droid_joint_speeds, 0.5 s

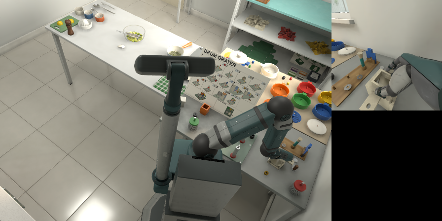R joints 72 43 127 -42 53, 255 -499 943, 58 -24 -78, -38 -92 0, 38, tips 15 10 125, 15 83 126, 6 43 74. Torso joints 734. Base. Camera -526 179 2150, 63 1 -78, 11 -99 7

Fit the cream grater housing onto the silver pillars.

[0.00, 0.02, -0.01, -0.01, 0.00, 0.81, 0.000, 0.013, -0.001, 0.001, -0.015, -0.001, 0.000, 0.000, -0.006, 0.000, 0.000, 0.000, 0.000]
